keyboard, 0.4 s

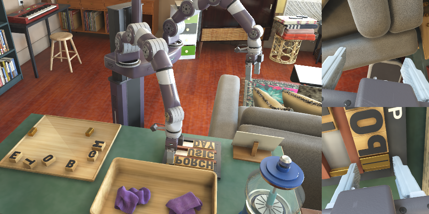R 72 847 923, 0 100 0, -19 0 -98, 57. L 508 637 1340, 12 99 -10, -64 0 -77, 94. Base. Camera 895, 2 54 84, 100 -3 0

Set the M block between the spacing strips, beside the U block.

R> a54 r36 w14 e14 z7
